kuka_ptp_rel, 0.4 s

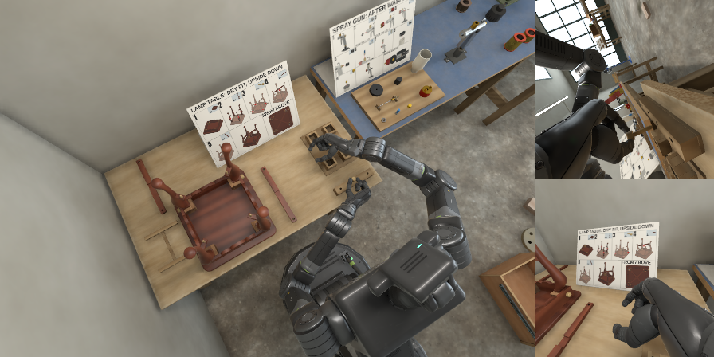R joints 41 45 -32 114 54 -54 59, 533 -123 134, 10 70 -71, 99 -3 11, 20, tips 15 22 124, 15 71 125, 6 43 74, -10 40 66, -21 39 60. L joints 22 -1 -57 116 15 -48 -80, 370 -211 95, 85 -43 -31, 45 89 0, 4, tips 15 -32 124, 16 -58 125, 6 -44 68, -10 -40 61, -21 -39 55. Torso joints 216. Base. Camera 239 257 1181, 27 -16 -95, -50 -87 0

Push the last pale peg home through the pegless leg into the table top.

R: PTP_REL {A1 0.05, A2 0.01, A3 0.03, A4 0.07, A5 0.00, A6 -0.07, A7 0.05}
L: PTP_REL {A1 1.16, A2 0.00, A3 -0.29, A4 0.74, A5 -0.17, A6 -1.11, A7 1.37}
L: GRIP(0.0)
L: SET_middle({middle_x 0.0, middle_y -0.1, middle_z -2.3})
L: SET_ring({ring_x 0.1, ring_y -0.9, ring_z -2.5})
L: SET_little({little_x -0.7, little_y -1.1, little_z -2.3})
